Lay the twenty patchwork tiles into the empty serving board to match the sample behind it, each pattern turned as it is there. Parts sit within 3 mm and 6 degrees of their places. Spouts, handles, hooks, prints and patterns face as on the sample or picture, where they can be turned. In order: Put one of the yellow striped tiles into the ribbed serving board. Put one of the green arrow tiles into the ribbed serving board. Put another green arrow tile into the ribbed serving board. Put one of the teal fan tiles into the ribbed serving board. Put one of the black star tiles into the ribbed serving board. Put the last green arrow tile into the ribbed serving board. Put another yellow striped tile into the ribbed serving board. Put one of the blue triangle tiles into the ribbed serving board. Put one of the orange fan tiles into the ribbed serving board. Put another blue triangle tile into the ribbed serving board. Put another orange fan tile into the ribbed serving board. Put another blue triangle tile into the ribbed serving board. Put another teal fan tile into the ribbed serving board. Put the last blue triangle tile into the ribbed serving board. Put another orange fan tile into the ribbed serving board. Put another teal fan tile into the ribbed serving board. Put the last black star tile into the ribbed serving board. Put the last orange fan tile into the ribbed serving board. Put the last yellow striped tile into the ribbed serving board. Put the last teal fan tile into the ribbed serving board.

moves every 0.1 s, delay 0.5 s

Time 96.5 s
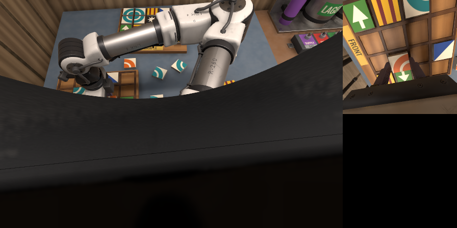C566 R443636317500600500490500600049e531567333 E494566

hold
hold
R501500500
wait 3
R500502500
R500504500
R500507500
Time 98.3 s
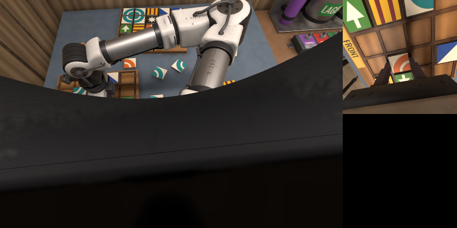C566 R443640317500600500491500600049e531569333 E494566

E524444
hold
hold
hold
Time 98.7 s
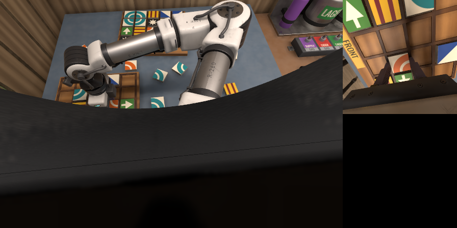C563 R444641317500600500493500600049e533570332 E495563

hold
hold
hold
hold
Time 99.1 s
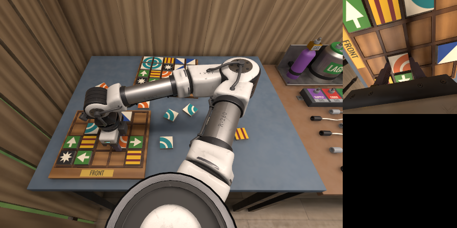C552 R451645319500600500501500600049e540573326 E500553

R500502500500499500515
hold
R500502500500500500500
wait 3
R500497499
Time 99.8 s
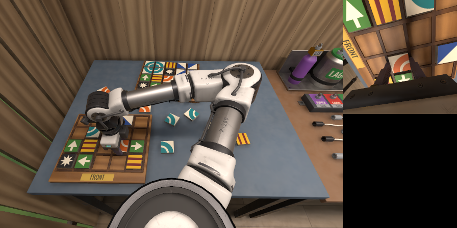C552 R452645319500600500500500600049e541573326 E500552

R500492499
R503486501
R510483504500501500500
R519483508500502500500
R530485513500503500500
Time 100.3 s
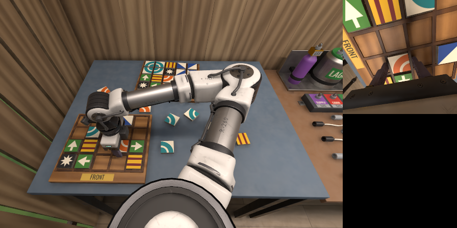C552 R452646319500600500501500600064e541574326 E500552

R540489517500503500500
R548492521500504500500
R553495523500504500500
R555498524500503499500
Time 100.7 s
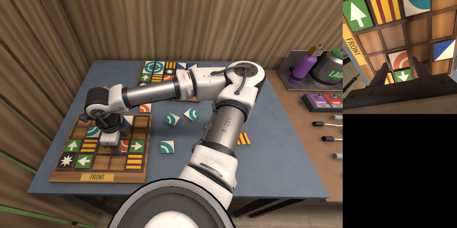C552 R454640320500600500502500600064e545570323 E500552

R556500524500503499500e536502460
R556500523500503499500e531503461
R555500523500504500500e526503463
R555500523500504500500e521501466
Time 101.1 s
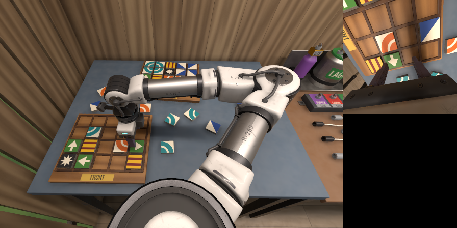C552 R471636327500600500506500600064e562568310 E500552

R555500524500504500500e518502469
R555500524500503499500e514503474
R555500523500503499500e512502476
R555500523500503500500
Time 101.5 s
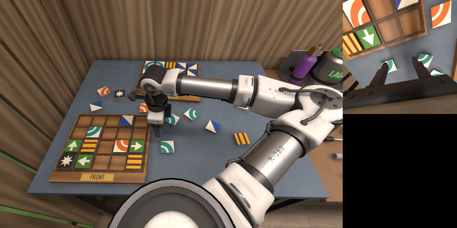C552 R493635336500600500511500599064e575569294 E500552

R555500523500504500500
R554500524500504499500
R554500523500504499500
R555499524501503500500
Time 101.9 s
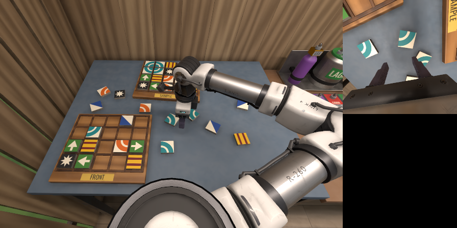C552 R512636345500600500515500599064e580570285 E500552

R555501523501503500500
R555503523500503499500
R553507523500504499500
R552509523500504499500
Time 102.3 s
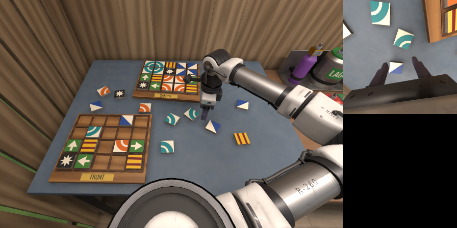C552 R534635354500600500520500598064e583570278 E500552

R547513521501503500500
R540515518501503500500
R530516513500503499500
R519512509500503499500
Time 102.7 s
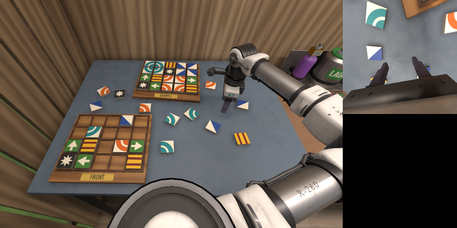C552 R559636365500600500525501597064e583572279 E500552

R510509505
R504505503
hold
hold
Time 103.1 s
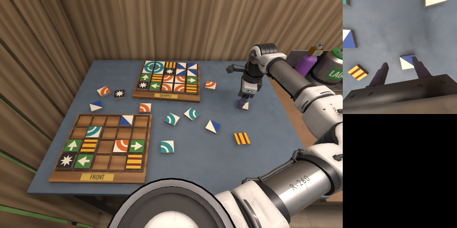C552 R577642373499600500530500595064e581575283 E500552

hold
hold
R500506501
R500511501500501500500
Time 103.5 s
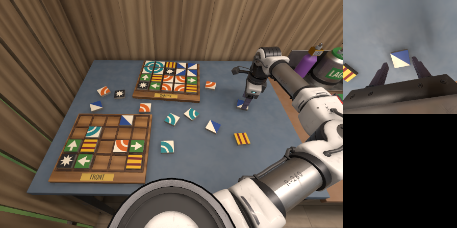C552 R581645374500600500532500595064e580577285 E500552

R500514501
R500511501
R500507500
hold
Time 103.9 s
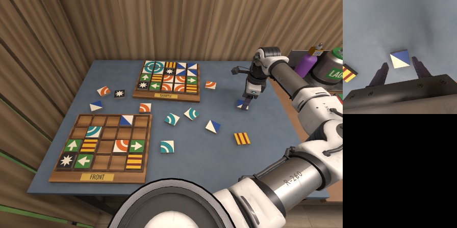C552 R581645375500600500532500595064e580577285 E500552

hold
hold
R500500500500500500460
R500500500500500500460
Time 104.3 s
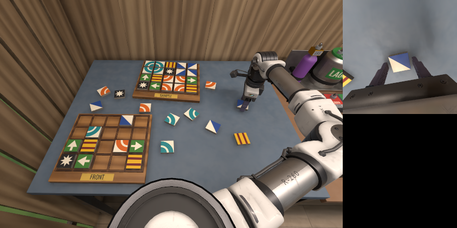C552 R581650375500600500532500595064e580579285 E500552

R500500500500500500460
hold
R500500500500500500460
R500500500500500500490
R500495500500500500490
R500487500500500500490
R496479499
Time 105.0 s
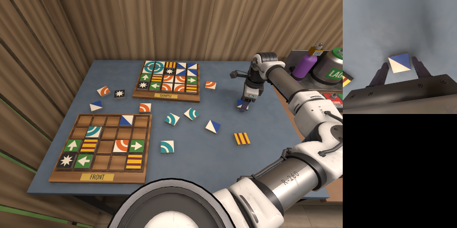C552 R581650375500600500532500595051e580579285 E500552

R489474498500498500500
R478475496500497500500
R467480493500496500500
R456485490500496500500
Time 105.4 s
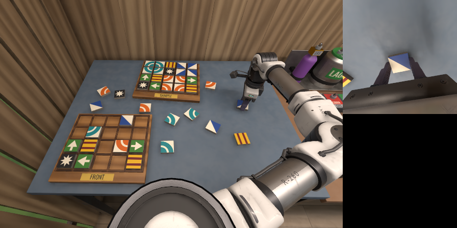C552 R581649375500600500532500595049e580578285 E500552

R447489488500496500500e501494497
R442493486500496501500e500498500
R441498486500496501500
R441500486499496501500
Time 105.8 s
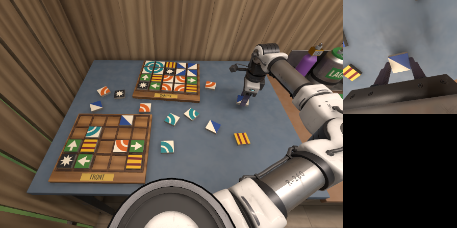C552 R575640374500600500530500595049e581573283 E500552

R440500487499496500500
R440500487500496500500
R440500486500496500500
R440500486500496501500
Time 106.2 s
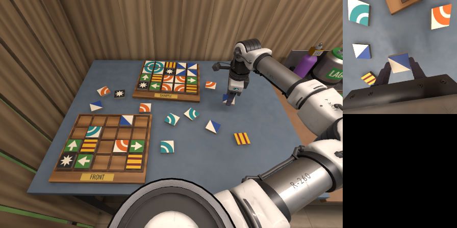C552 R554636369500600501524499597049e581571283 E500552

R440500487500496501500
R440500487500496501500
R440500486500496500500e481503529
R440500486500496500500e479503530
